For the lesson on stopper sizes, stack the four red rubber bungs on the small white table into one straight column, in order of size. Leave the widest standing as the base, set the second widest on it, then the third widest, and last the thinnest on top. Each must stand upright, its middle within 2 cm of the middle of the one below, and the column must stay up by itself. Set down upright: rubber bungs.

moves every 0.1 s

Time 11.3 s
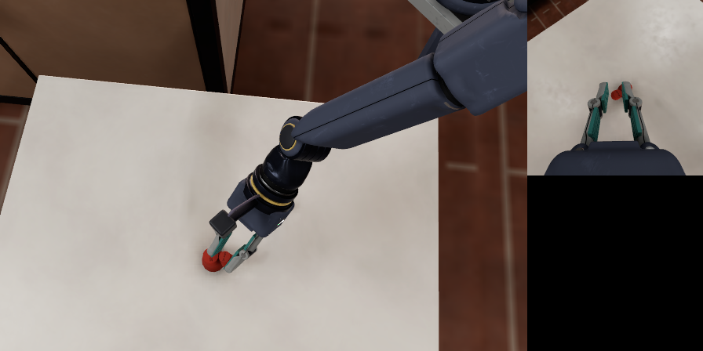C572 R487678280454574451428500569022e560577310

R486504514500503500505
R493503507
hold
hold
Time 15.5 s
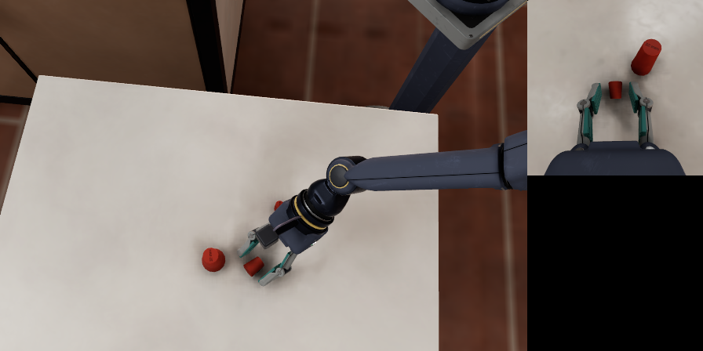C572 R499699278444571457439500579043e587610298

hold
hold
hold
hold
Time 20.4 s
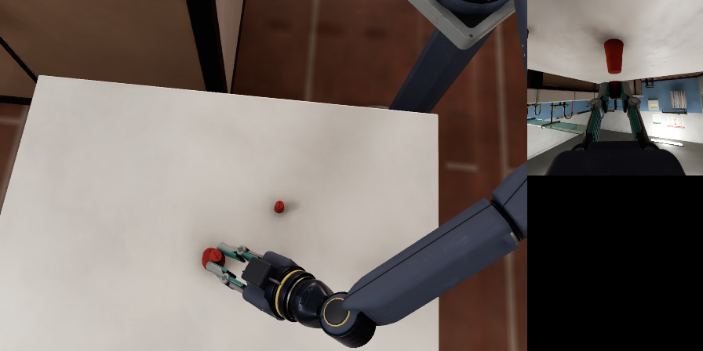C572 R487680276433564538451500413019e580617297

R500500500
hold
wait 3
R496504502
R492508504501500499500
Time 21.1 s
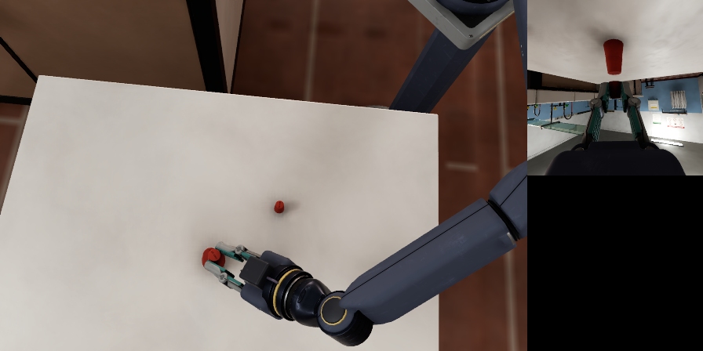C572 R486681277433564538450500413019e580617297

R492510505
R494510503500500500500
R497508502
R499505501500500500524
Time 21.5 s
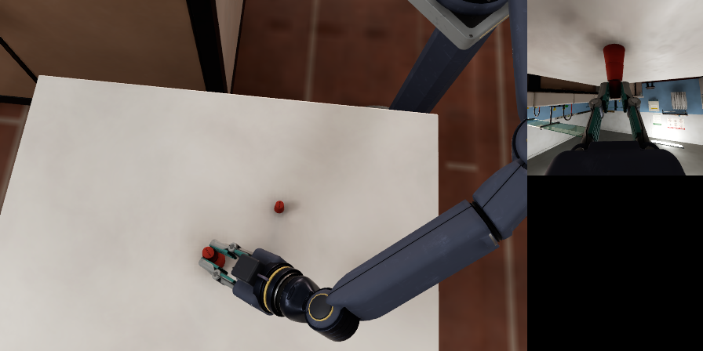C572 R484685278433564539450501413019e577620297

hold
hold
hold
hold
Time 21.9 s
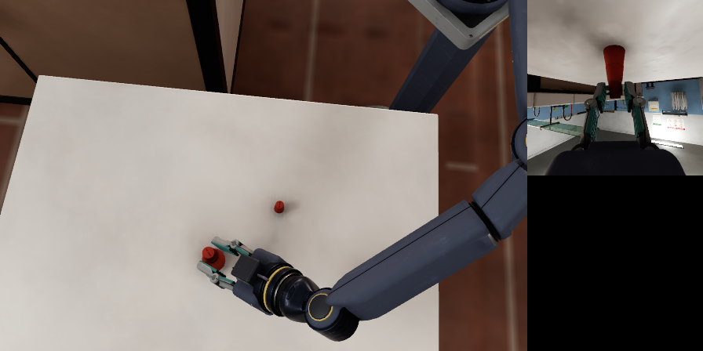C572 R484685278433564539450501413031e577620297

hold
hold
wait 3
R500498499
R501495499499500500500
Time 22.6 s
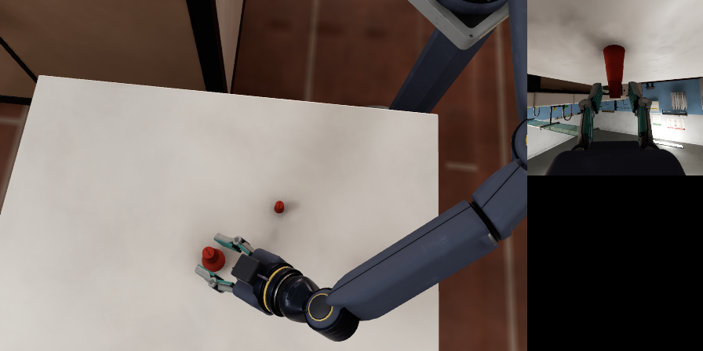C572 R484685278433564539450501413043e577620297

R502493499496501501500
R502492499494503502500
R503491498491504502500
R504490498488505503500
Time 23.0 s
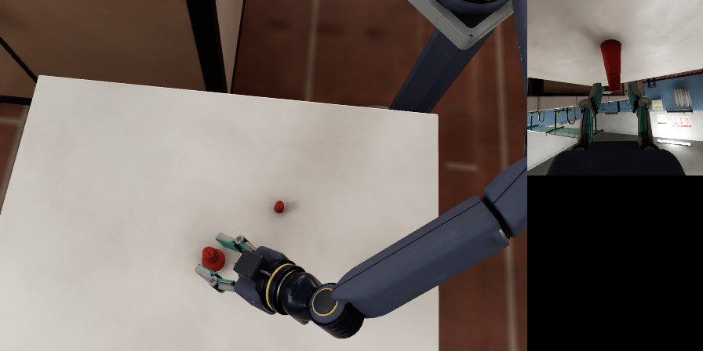C572 R485682278433566535447491415043e579616297

R505489499485506503500
R505490501484507503500
R507494504484507502500
R508497507484507502500e511479503
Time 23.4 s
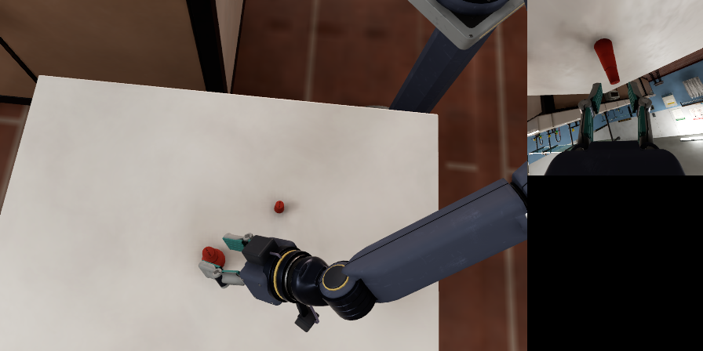C572 R487678278434570525440470426043e585609298

R509499508484507502500e508477504
R508501509484508501500
R508502509484508500500
R508502509484508500500
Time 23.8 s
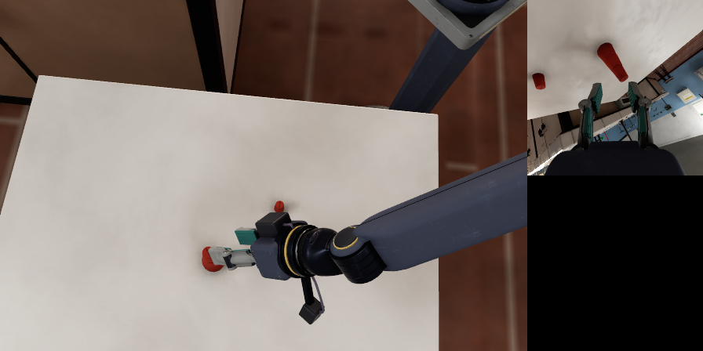C572 R491678282435574515433452443043e588600299

R508502509484508500500
R508503509484508500500
R508503508484508499500
R508503508484508498500
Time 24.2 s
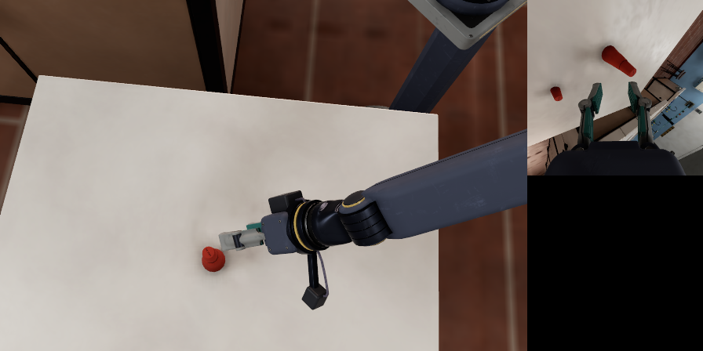C572 R494679286436577504427441465043e589592302

R507503509485508498500
R507504509485509497500
R507504509485509497500
R507504509485509496500
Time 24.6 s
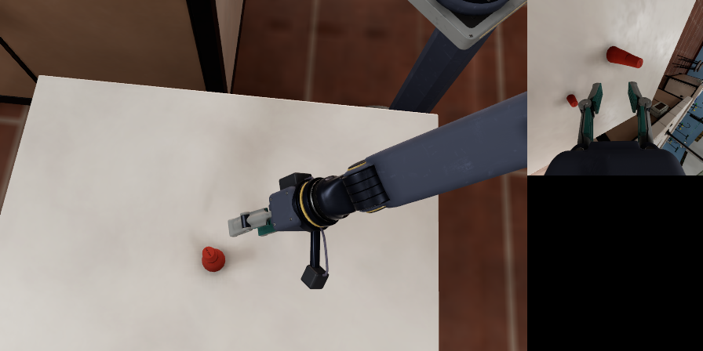C572 R498681290439579494422438490043e581580306

R508504509485508496500
R508504509485508496500
R507504509485509495500
R507503508485509494500
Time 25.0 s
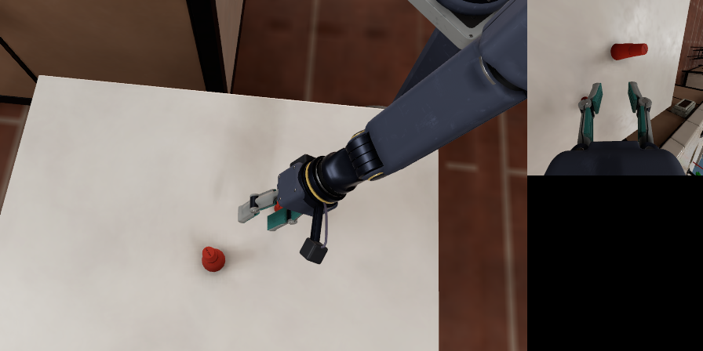C572 R501682293441580484419443511043e562569315

R507503508485509494500
R507504508486508494500
R507505508486508494500
R508505509486509493500
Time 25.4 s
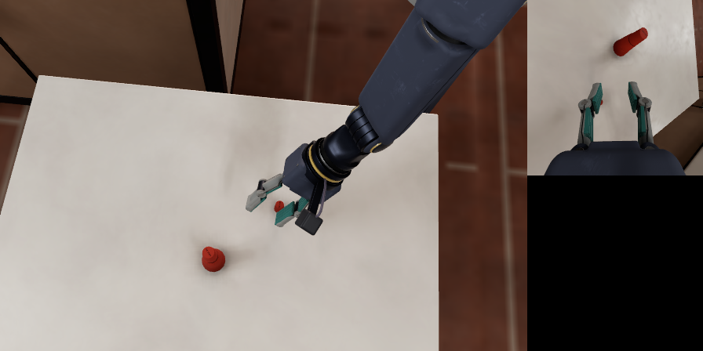C572 R504684297446580473418457537043e547566324

R508504509486509492500
R507504509486508492500
R508505509486508492500
R508505508487508491500
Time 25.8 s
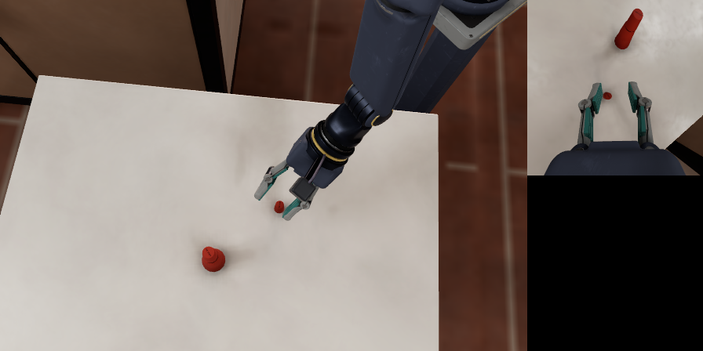C572 R507685301450579464420474553043e534567332

R507504508488508491500e471508523
R507504508488507492500e470510526
R507503507491506494500e475510523
R505502505494504496500e482508517
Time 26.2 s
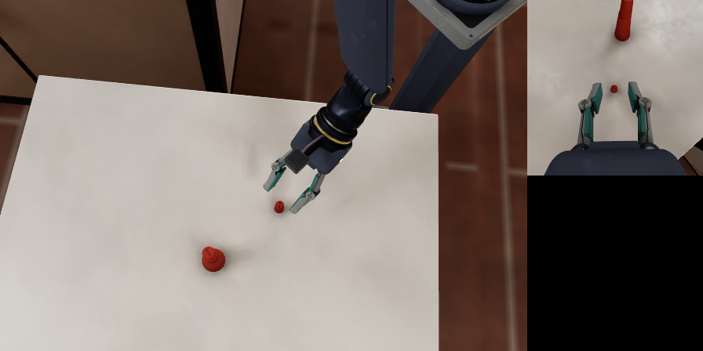C572 R511687305455577455425496567043e523571342

R503501503497502498500e489505512
R501501501499500499500e493503508
hold
R500500501
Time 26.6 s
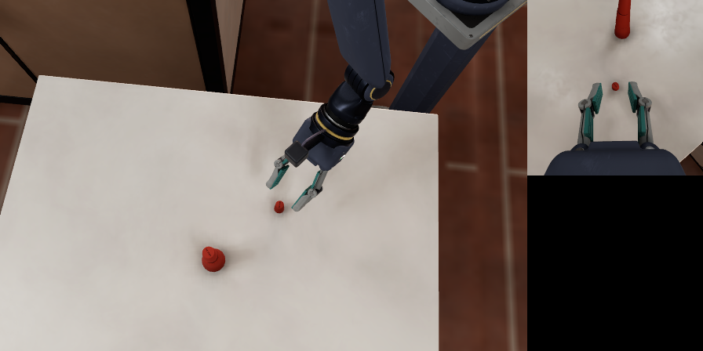C572 R512687305456577453426500568043e519572346

hold
R500500500
hold
hold
R497506497e493507503
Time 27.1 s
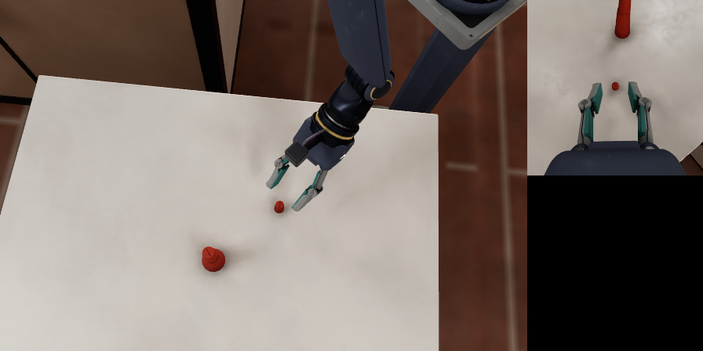C572 R512688305456577453426499567043e519572346

R495511495e487515505
R494517494
R494521494
R496518495
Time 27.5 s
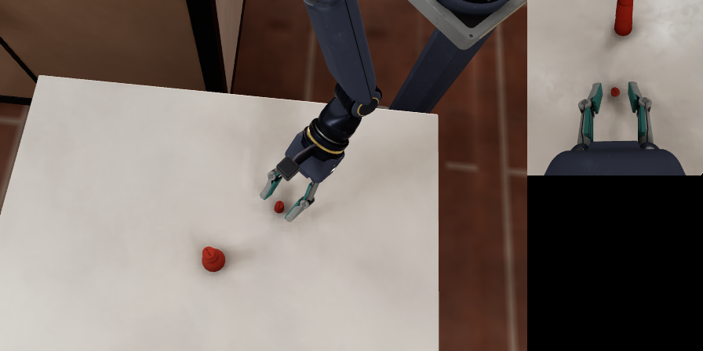C572 R509696303456577453426500568043e514581346

R498513498500501499469
R500508500
R500504500500500500500
hold
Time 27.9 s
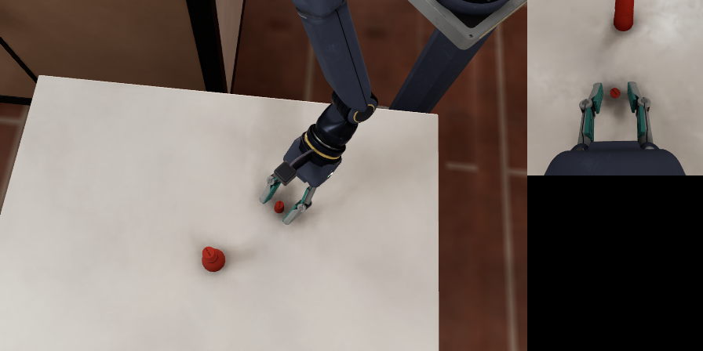C572 R509699302456577453427500568038e512585345

hold
R500500500
hold
hold
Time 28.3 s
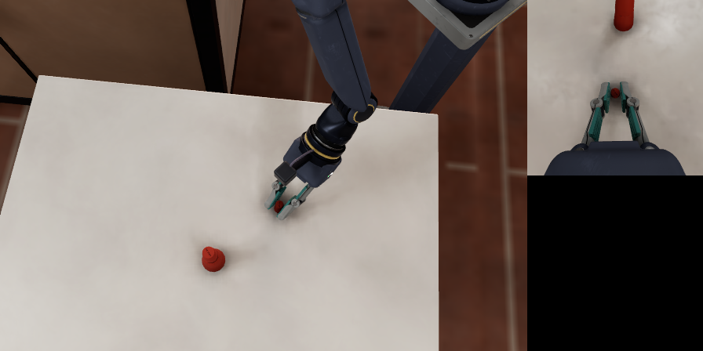C572 R509699302457577453427500568016e512585345

R499493499
R497484498
R493472494500500500495
R487464490500501500500
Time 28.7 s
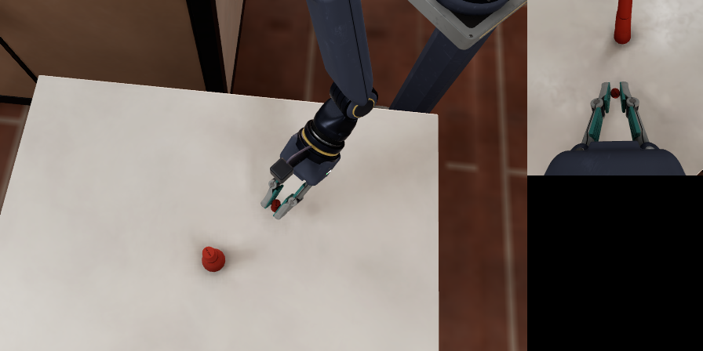C572 R506689300456577453427500568016e515578347

R480460484
R473461479500502500500
R468467475
R466474474
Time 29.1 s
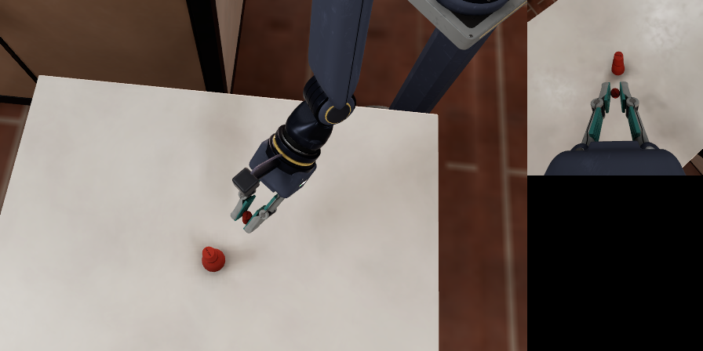C572 R494674291456577454428500570015e525564349

R469486476499501501500
R475496481e503505486
R485501488500501500500e501505489
R493503495e499504495
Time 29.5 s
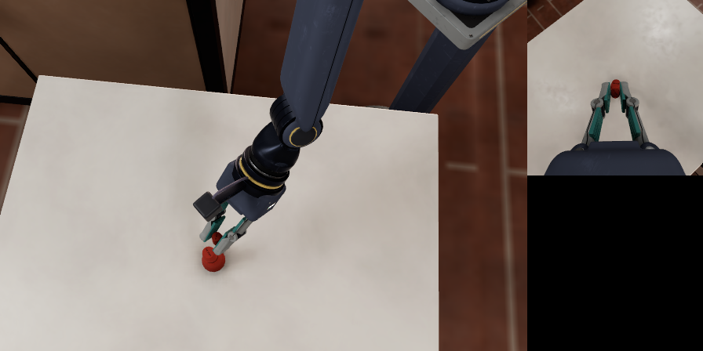C572 R485672283455577455429500570015e527564345

R497502499
hold
hold
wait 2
R496504496
